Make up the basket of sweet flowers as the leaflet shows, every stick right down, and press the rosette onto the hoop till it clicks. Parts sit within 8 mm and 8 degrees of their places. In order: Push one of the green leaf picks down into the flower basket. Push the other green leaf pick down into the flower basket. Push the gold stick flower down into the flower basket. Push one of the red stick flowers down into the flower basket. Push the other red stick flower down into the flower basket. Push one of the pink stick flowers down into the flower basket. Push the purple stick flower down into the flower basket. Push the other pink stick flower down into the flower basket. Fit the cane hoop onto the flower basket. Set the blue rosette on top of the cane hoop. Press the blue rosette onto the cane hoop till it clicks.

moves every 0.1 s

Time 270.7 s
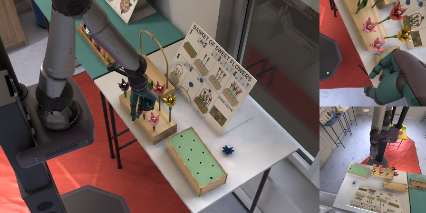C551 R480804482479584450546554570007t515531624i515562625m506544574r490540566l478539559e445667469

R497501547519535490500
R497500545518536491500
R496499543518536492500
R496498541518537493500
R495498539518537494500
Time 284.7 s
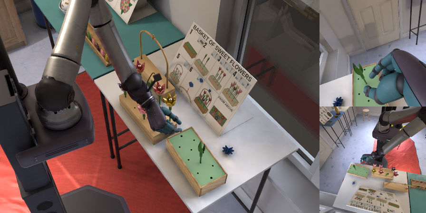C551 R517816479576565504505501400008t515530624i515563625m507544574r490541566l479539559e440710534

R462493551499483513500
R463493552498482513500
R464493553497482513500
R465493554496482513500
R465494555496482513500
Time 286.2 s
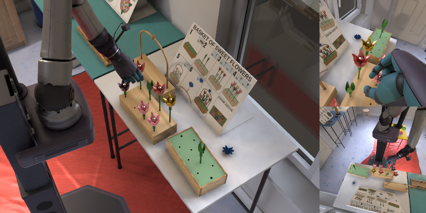C551 R480812535535591524557500418008t515530624i515563625m507544574r490541566l479539559e427685517

hold
R500499499
hold
R500501498
R501507499
R502516500
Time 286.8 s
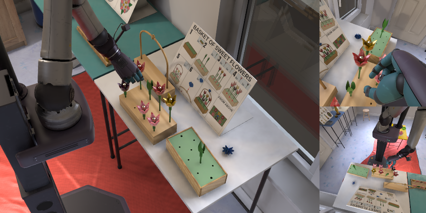C551 R480813536535591524557500418008t515530624i515563625m507544574r490541566l479539559e427685517

R505532502
R507547504
R509560505e504553544
R510565506e503561544
R510563506
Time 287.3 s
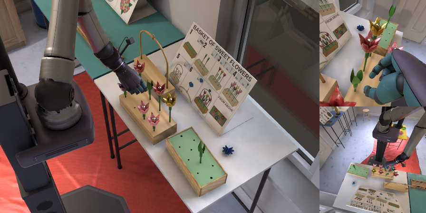C551 R484834538535591524557500418008t515530624i515563625m507544574r490541566l479539559e429701531

R510556506
R512544506
R513533507t500505500i500495500
R513520507
R510510506t500505500i501495500
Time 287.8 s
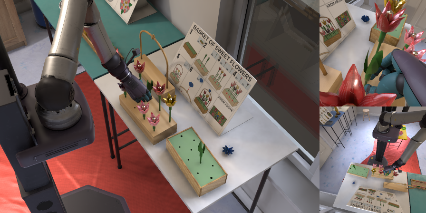C551 R489850542535591524557500418002t515534624i516559626m507544574r490541566l479539559e433719540

R507504503t500505500i501494500
Rt500505500
Rt500505500i501494500
R500499499t500502499i500497499
Rt501504498i501495498m500500498r500500498l500500499
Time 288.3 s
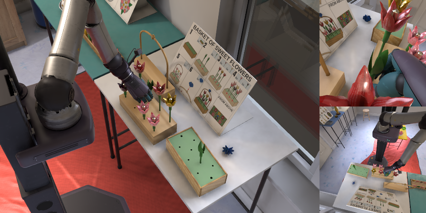C551 R490851542535591524557500418000t515537625i516556627m507544574r490541566l479539559e434720541

Ri501495497m500500497r500500497l500500497
Ri501498498m500500497
Ri500498498m500500497r500500497
Rm500500497l501501498
R499498499
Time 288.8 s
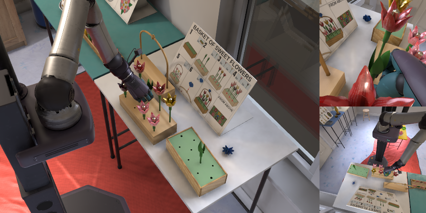C551 R490851542535591524557500418000t515538624i516555625m507544569r490541562l479540556e434720541

R499492498
R499485498
R500474498e497478491
R500465499
R499459498
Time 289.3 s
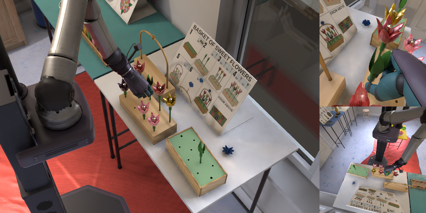C551 R490844542535590524557500418000t515538624i516555625m507544568r490541561l479540555e434714538

R496458497
R487462490
R476468482
R464472471500501500500e476469481
R457473462500503500500e473469479
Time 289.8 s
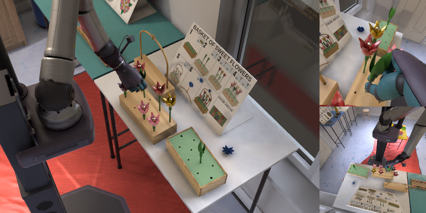C551 R482828536535591524557500418000t515538624i516555625m507544568r490541561l479540555e430699530

R457472454500505500500e475468476
R463471450500507500500e481467473
R477471447500508500500
R493472446500509500500
R512474446500510500500
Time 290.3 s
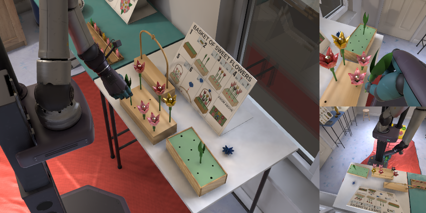C551 R472816516537590521548500413000t515538624i516555625m507544568r490541561l479540555e423686518

R529476447500511500500
R542479450500511500500
R550484453500512501500e526489481
R555489456499512500500
R557495459500512500500
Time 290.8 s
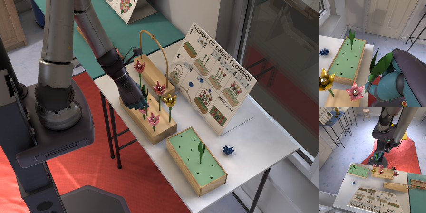C551 R488809498539591515535501406000t515538624i516555625m507544568r490541561l479540555e432679509

R559504462500512500500
R560513465500511500500
R560523469499511500500
R558530472500511499500
R556536476500510499500
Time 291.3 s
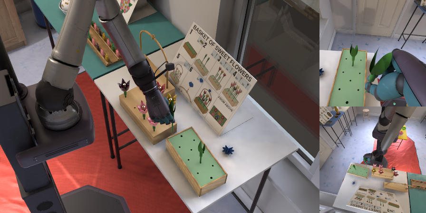C551 R515817484541591508518500402000t515538624i516555625m507544568r490541561l479540555e451688512

R552539478500509499500t499504499i501496499r500501499e552545511
R545538482500507500500e546544507
R536535485500506500500
R524527490
R513518494
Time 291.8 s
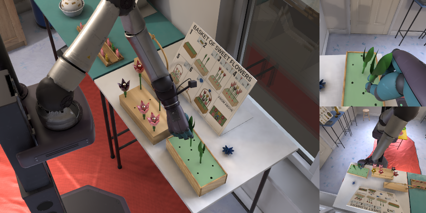C551 R531831478542591504509500400000t514538624i517555626m507544568r490542561l479540555e470705515

R506510497
R502506498
hold
hold
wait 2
R498502499
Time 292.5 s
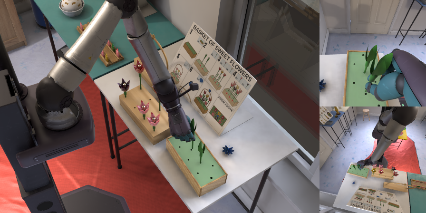C551 R533833477542591504509500400000t514538624i517555626m507544568r490542561l479540555e472708516

R496505500
R496506500t501503499
R497506500
R499506499
R500506499
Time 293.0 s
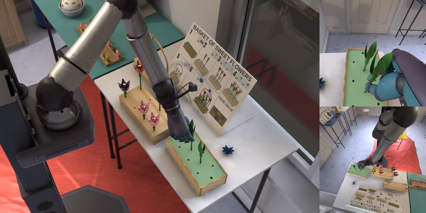C551 R532836478542591504509500400000t515538624i517555626m507544568r490542561l479540555e472710518

R500505498
hold
hold
R499500499
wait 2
R500503498501500501500
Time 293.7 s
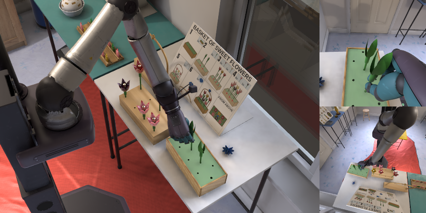C551 R532837478542591504509500400000t515538624i517555626m507544568r490542561l479540555e472711518

R501507498
R501513497502500502500
R501517498
R501519498
R500519499501500501500
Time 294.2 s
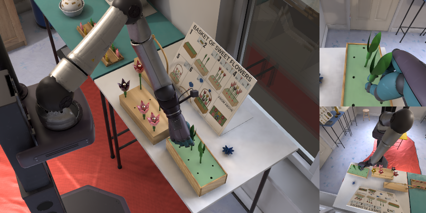C551 R532842477540591505509502400000t515538624i517555626m507544568r490542561l479540555e475715518

R499516499
R499512499
hold
hold
hold
hold
